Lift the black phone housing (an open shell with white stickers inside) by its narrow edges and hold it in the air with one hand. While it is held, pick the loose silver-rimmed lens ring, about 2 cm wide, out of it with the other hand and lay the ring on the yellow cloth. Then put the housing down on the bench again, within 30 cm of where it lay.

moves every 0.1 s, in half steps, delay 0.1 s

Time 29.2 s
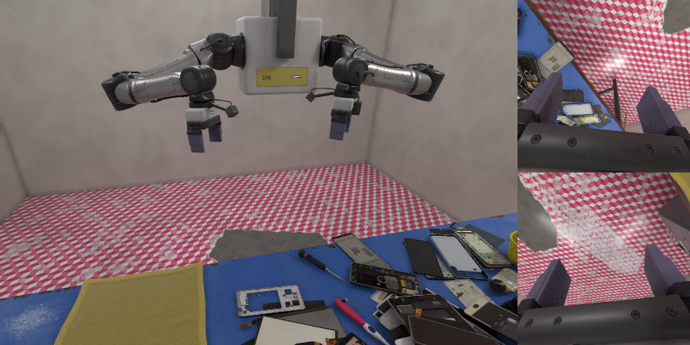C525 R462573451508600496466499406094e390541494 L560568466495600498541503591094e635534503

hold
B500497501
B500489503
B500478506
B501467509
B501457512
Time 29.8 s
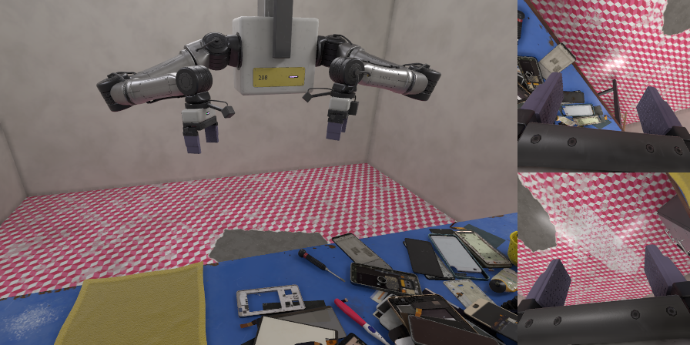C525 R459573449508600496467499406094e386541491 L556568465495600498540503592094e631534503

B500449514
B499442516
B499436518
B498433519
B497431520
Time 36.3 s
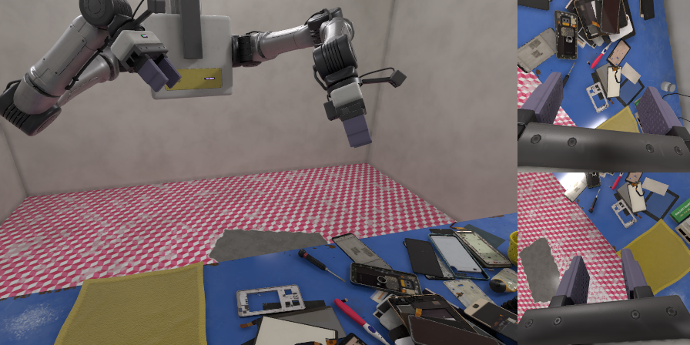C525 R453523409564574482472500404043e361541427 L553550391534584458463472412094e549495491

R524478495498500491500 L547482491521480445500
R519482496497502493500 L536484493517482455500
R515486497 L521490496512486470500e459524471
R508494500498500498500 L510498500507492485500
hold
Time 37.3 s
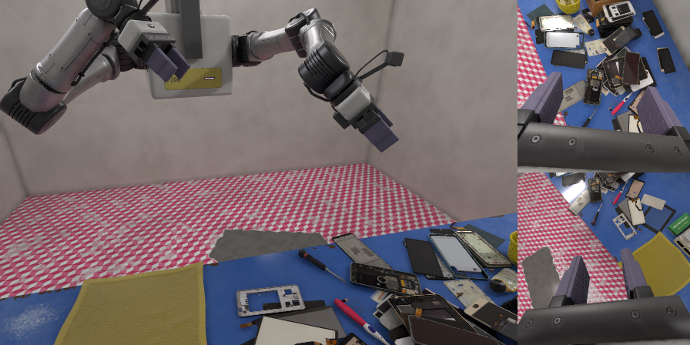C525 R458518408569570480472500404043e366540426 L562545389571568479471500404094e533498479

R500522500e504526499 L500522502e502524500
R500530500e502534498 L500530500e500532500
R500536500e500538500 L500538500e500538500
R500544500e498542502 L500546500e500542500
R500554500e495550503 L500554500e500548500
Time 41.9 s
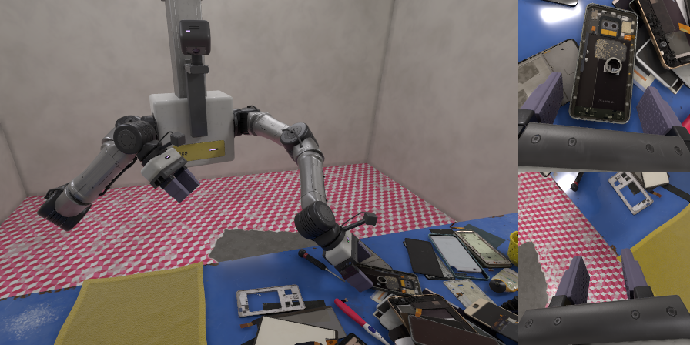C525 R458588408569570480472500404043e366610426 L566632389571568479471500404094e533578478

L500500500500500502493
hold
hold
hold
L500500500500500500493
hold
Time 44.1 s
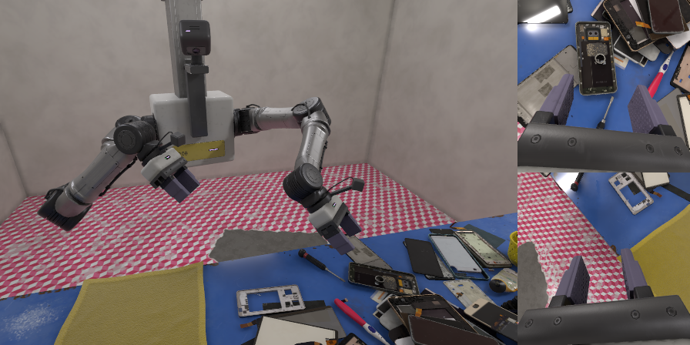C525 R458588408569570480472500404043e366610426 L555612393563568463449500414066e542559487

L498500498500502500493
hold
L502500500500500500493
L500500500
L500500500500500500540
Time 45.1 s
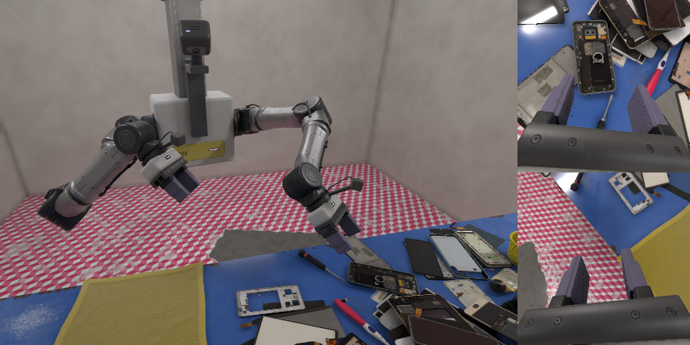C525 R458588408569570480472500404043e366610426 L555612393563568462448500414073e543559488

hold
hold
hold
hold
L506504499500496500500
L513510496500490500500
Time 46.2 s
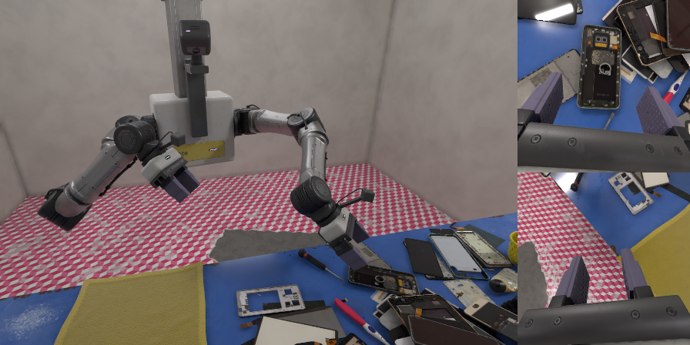C525 R458588408569570480472500404043e366610426 L563619390569568475466500406094e538566482

L509562498500492500500
L502548500
L500534500
L500516500
hold
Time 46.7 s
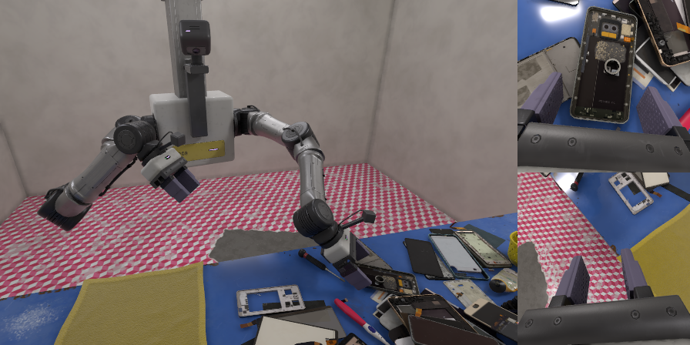C525 R458588408569570480472500404043e366610426 L565631390570568479472500404094e533577478

hold
L502498500500500500493
hold
L500500500
hold
hold
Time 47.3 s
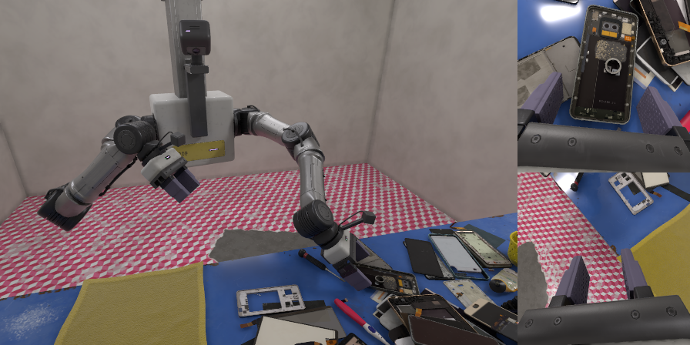C525 R458588408569570480472500404043e366610426 L565631390570568479472500404094e533578478

L500500500500500500493
hold
L500500500500500500493
hold
L500500500500500500493
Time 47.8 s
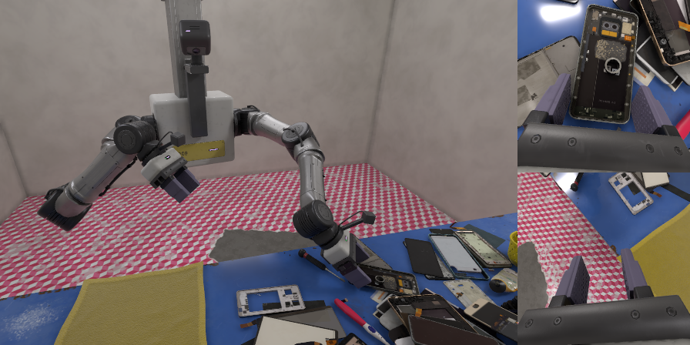C525 R458588408569570480472500404043e366610426 L564631390570568479472500404076e533578478

hold
hold
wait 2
L500486500
L496468501
L484440507
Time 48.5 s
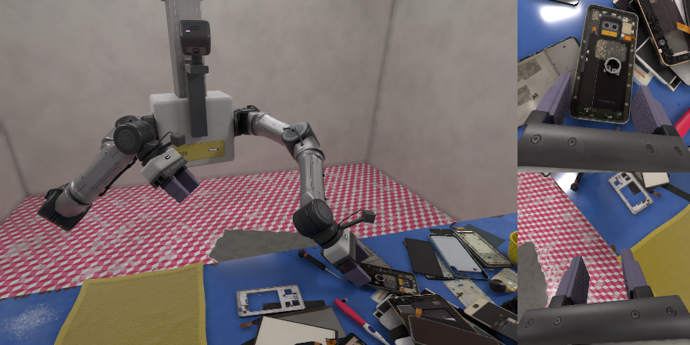C525 R458588408569570480472500404043e366610426 L564629390570568479472500404075e533577478

L473422513500504500500
L465422513500514500500
L461440512502526500500
L465464511502534498500
L470484508500536500500e532464533
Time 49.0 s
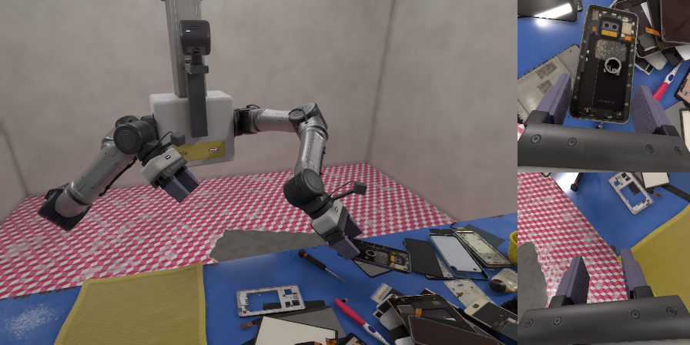C525 R458588408569570480472500404043e366610426 L556612393567568470459500409075e539563484

L474494507500538500500e531472531
L472496507500538500500
L472494507500538500500
L472494507500538500500
L472494507500538500500
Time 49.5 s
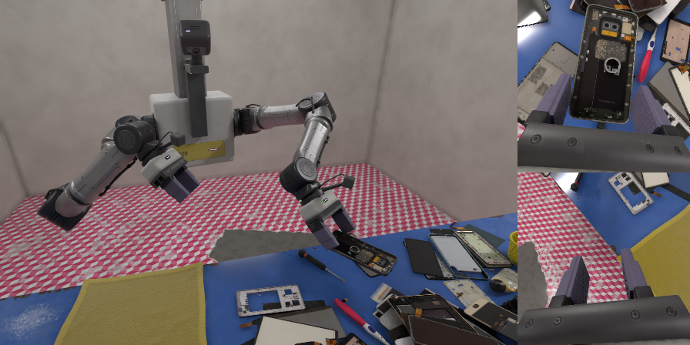C525 R458588408569570480472500404043e366610426 L549610395553568449431500428075e547556492

L472496507500538500500
L472496507500538500500
L472494507500538500500
L472494509500538500500e520492524
L470494508500538502500e518490524
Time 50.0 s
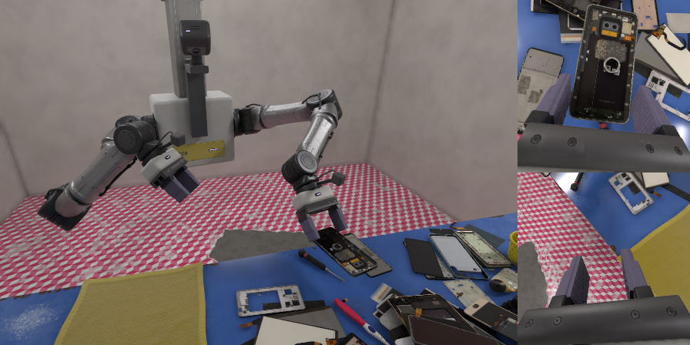C525 R458588408569570480472500404043e366610426 L541609397533568434410501456075e554554499

L472494509500538502500
R502500498 L472494509500538500500
R511500494500496500500 L471494511500538500500
R527498489500492500500 L469494510500538500500
R553496482500486500500 L472494509500538500500
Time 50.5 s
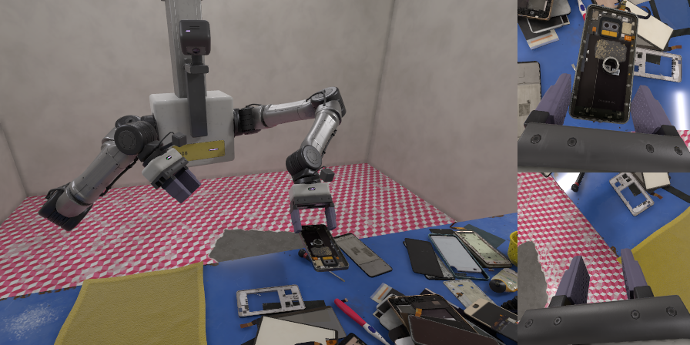C525 R459588407569570481474500404043e367610426 L534608399508568427401500489075e559553505

R577494473500480500500 L472494509500538500500e507494514
R590494467500476500500 L473494511500538500500
R596496468500474500500 L471494512500538500500
R599500473500474500500 L469496512500538500500
R600506477500476500500 L471496512500538500500
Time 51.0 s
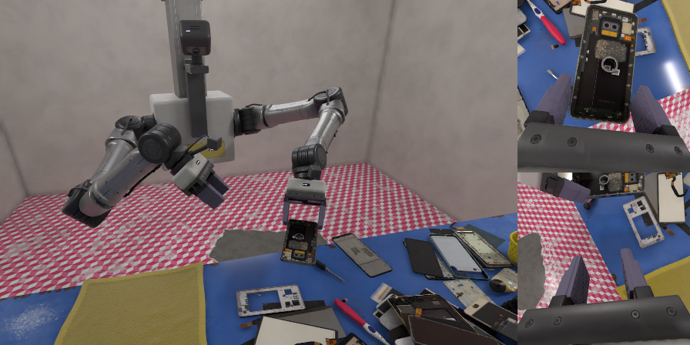C525 R481587400571570495493500400043e385605423 L526606402483568429403500524075e562554509

R601510484498478498500 L473494513500538500500
R600516490498480498500 L475494511498534500500
R596522497500484500500 L482496509498526500500
R587526505500488500500 L487498505500516500500
R564522507498492500500 L493500503500508500500
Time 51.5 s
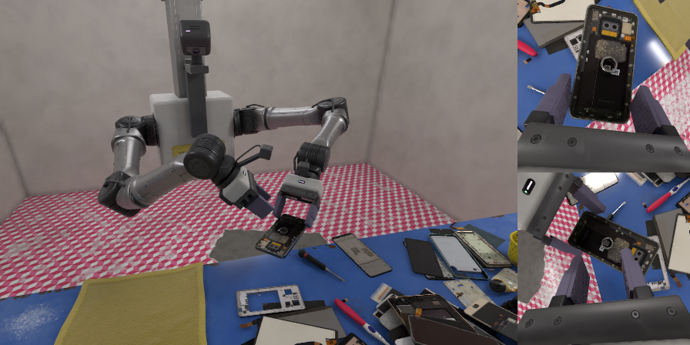C525 R506591397571570509512501401043e408598426 L520605405463568436414501550075e566562510

R538516506498496500500
R516508501500498500500
hold
hold
L500498500
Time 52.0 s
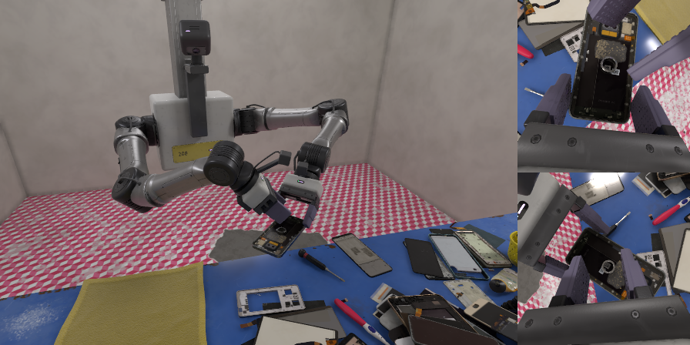C525 R514594398570570511515500401043e417597428 L519605405462568437415501552075e566563510

R502502500500500500496
R504508501
R508518502500500500496
R512528500500500498496
R514536501500500498496
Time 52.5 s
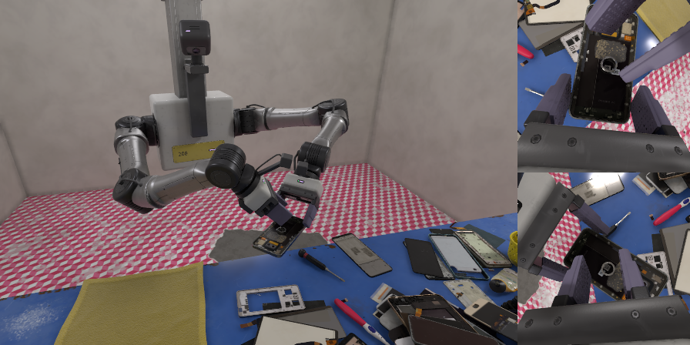C525 R515596398571570511515500401036e417597428 L519605405462568437415501552075e566563510

R510534500498500500495
R506528501
R502522500500500500500e503518505
R500514500
R500508500
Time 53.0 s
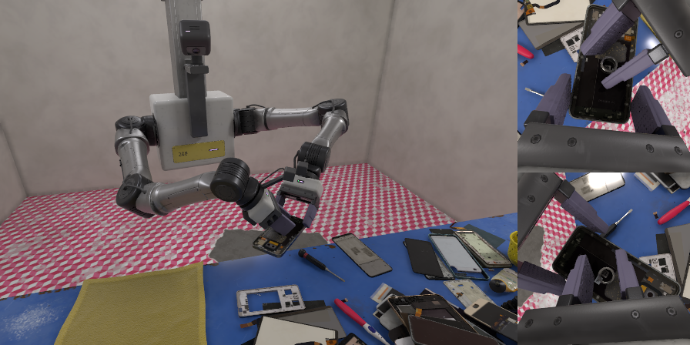C525 R517604398571570511515500401031e418602430 L519605405462568437415501552075e566563510

hold
hold
R500500498500500500496
hold
R500500500500500500496
hold
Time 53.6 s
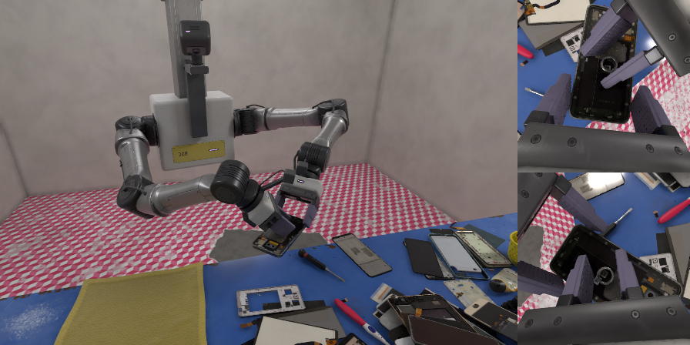C525 R517605398571570511515500401031e418603430 L519605405462568437415501552075e566563510

R500500500500500500496
hold
R500500500500500500496
hold
R500500500500500500496
hold
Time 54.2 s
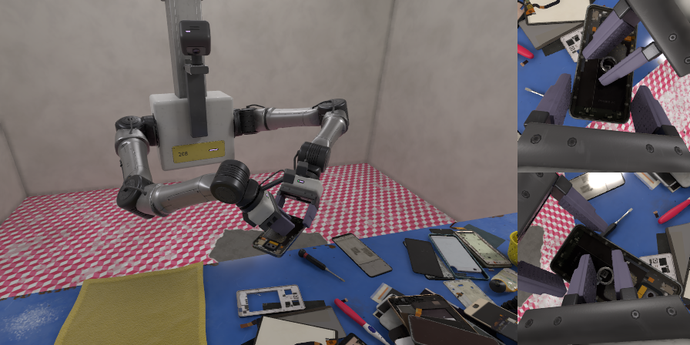C525 R517605398571570511515500401023e418603430 L519605405462568437415501552075e566563510

R500500500500500500496
hold
R500500500500500500496
R500500500500500500505
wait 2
R498486500
R493474496
R466466487500504500500
R436470475500508500500
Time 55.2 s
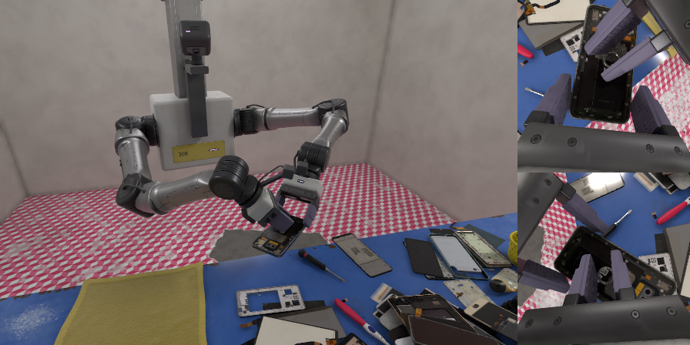C525 R516601397571570511515500401021e418601430 L519605405462568437415501552075e566563510

R413490466500512500500
R403514464500516500500
R403528464502520500500
R403528464502522500500e415540495
R406528463500522500500
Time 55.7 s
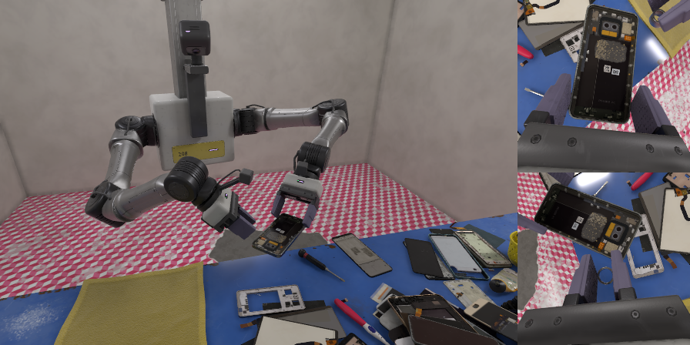C525 R492602389572570500500500400021e399606425 L519605405462568437415501552075e566563510

R406528463500520500500
R404528462500520500500
R404530462500520500500
R407538465500520500500
R413546466502518500500
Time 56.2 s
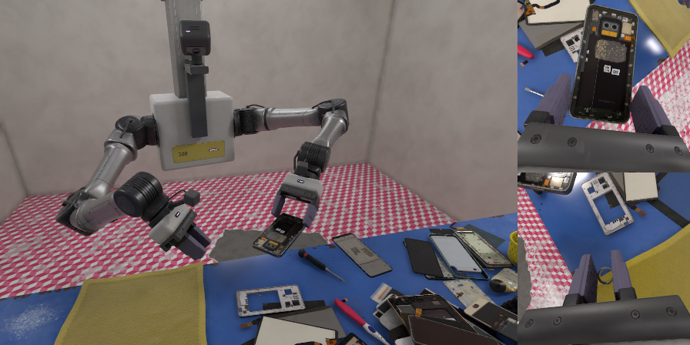C525 R467609379571569487482500402021e377614426 L519605405462568437415501552075e566563510

R426562471502512502500
R441574478500508502500
R462574486
R477562491e484532519
R491542496
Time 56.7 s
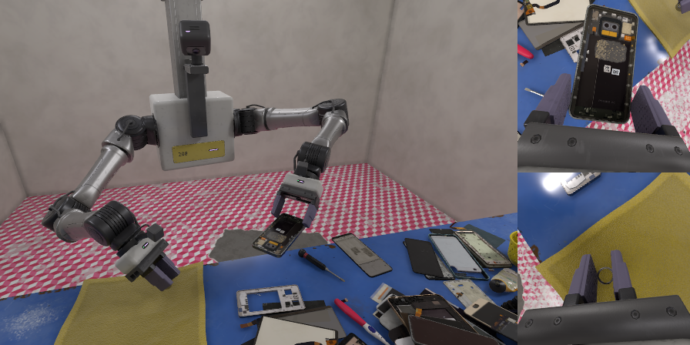C525 R451626373569570481473500404021e362622431 L519605405462568437415501552075e566563510

R498524498
hold
R500504500
hold
hold
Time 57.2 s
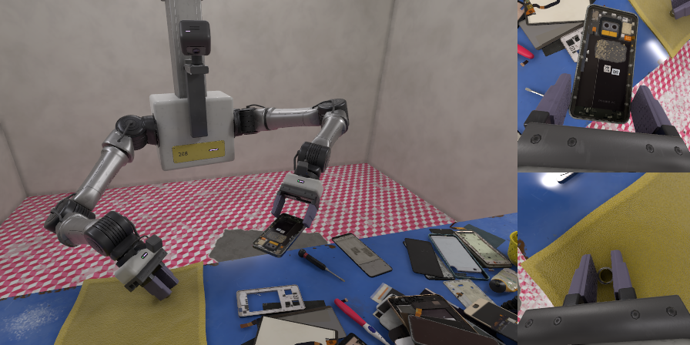C525 R450631373569570481473500404021e361625433 L519605405462568437415501552075e566563510

R502500500500500500515
hold
R500498500
hold
hold
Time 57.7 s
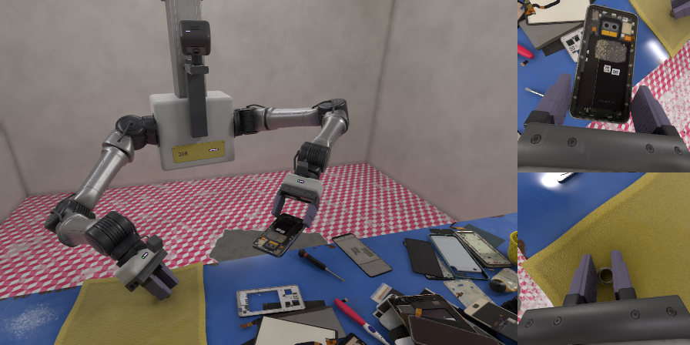C525 R450631373569570481473500404025e361625433 L519605405462568437415501552075e566563510

hold
R500498500
R500486500
R496468501
R474446507
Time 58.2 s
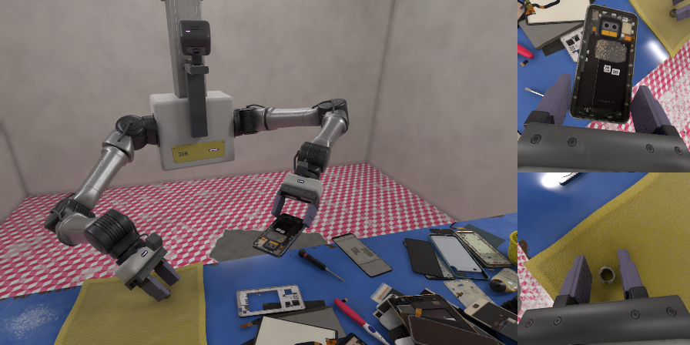C525 R450629373569570481473500404036e361624433 L519605405462568437415501552075e566563510

R451430512
R432424515
R431430517
R446446514
R467468510
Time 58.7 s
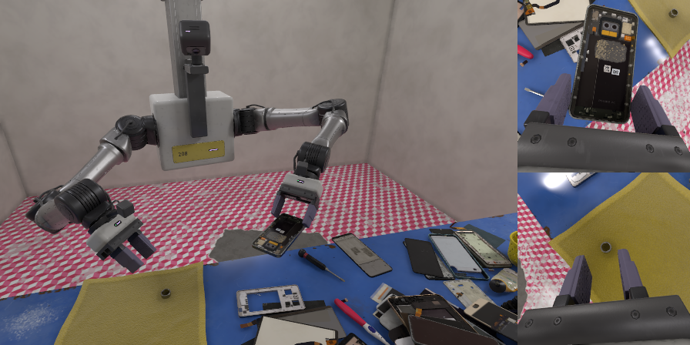C525 R436611377569570480473500404036e351617433 L519605405462568437415501552075e566563510

R487484505
hold
hold
hold
L504502499500496500500
L509502496500488500500
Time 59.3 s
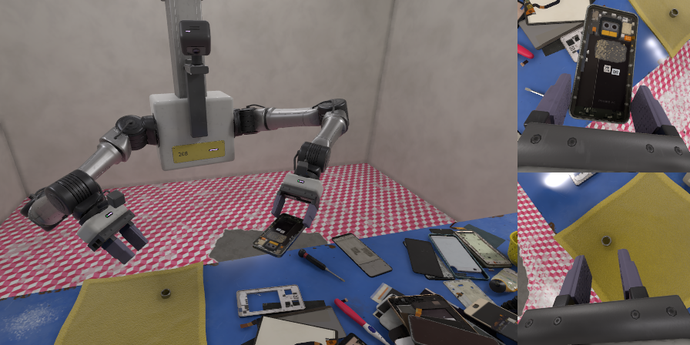C525 R433608378569570481473500404036e348615433 L519605405462568437415501552075e566563510

L518502491500478502500
L525504489500470500500e486458497
L529506488500464500500
L529506488500462500500
L529506488500460500500
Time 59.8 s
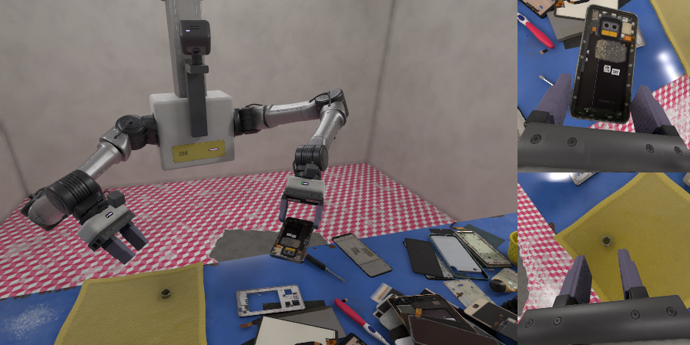C525 R433608377569570481473500404036e348615433 L525606403478567429404500530075e563555509

L531506488500460500500e486486489
L531506488502460500500e496510489
L533506488500460502500e496514487
L533504488500460502500
L531506488500460500500
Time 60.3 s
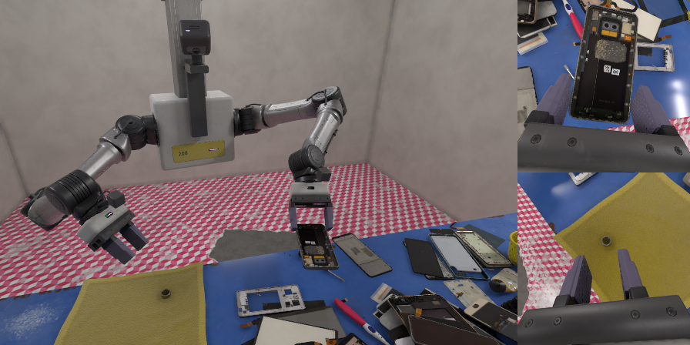C525 R433608377569570481473500404036e348615433 L533608399504568426400500494075e560553506

L531506490500460500500
L531506490500462500500
L531506490500462500500
L529506489500462500500e477500475
L530506492500460500500e475500472
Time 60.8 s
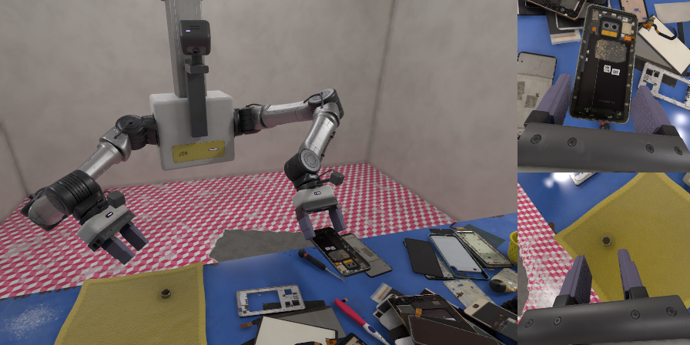C525 R433608378569570481473500404036e348615433 L541609397529568433409500460075e556554501

L530506492500460500500e475504472
L530506492500462500500e475506472
L530506492500462500500
L530506494500460500500
L528508493500460500500
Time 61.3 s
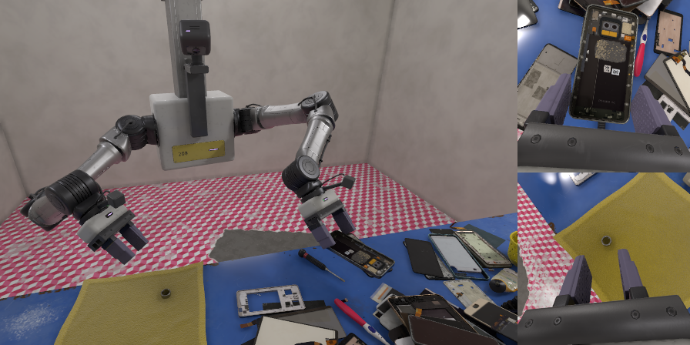C525 R433608378569570481473500404036e348615433 L549611394551568447429499430075e550555494

L528506493500462500500
L528506493500462500500
L528506491500462500500
L530512492500462500500
L535540491500468498500
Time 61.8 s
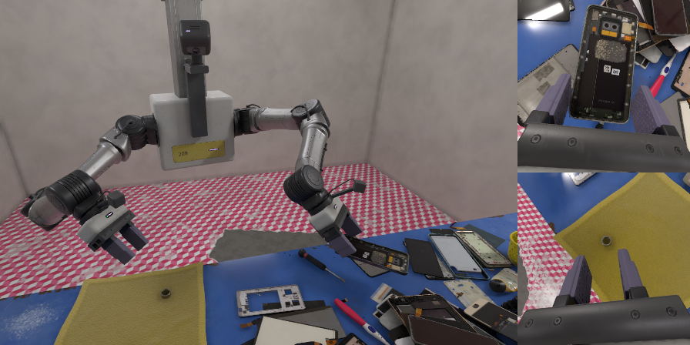C525 R433608378569570481473500404036e348615433 L557613392566569469458499409075e541560486

L537568487500476498500
L531578488498488500500
L520568492498496500500
L511546496
L503528496
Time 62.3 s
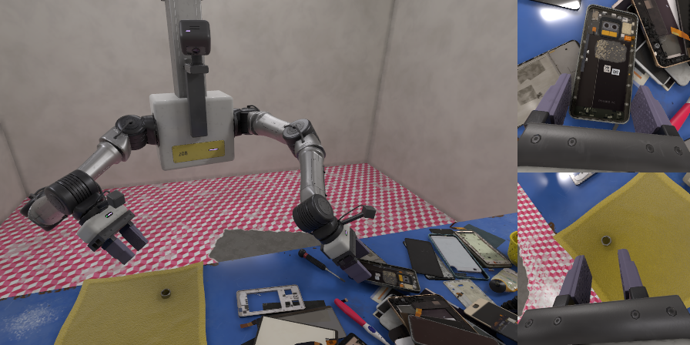C525 R433608378569570481473500404036e348615433 L564629390570568479472499404075e534575479

L500512498
L500504500
hold
hold
L500500500500500500519
hold
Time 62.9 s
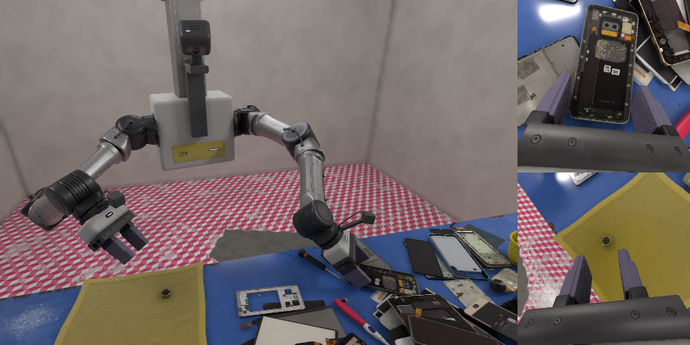C525 R433608377569570481473500404036e348615433 L564631390570568478471499404075e534578478

hold
hold
hold
hold
L500492500
